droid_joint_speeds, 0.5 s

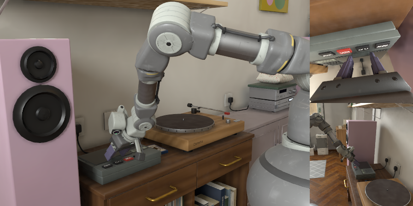R joints -96 70 -40 101 -19 -22 66, 338 544 75, 49 49 -72, -71 70 -1, 50. Torso joints 24. Camera -705 370 465, 98 3 -20, 3 -100 -1

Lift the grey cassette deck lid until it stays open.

[0.26, -0.40, 0.23, -0.12, -0.46, 0.37, 0.04, 0.58, 0.000]
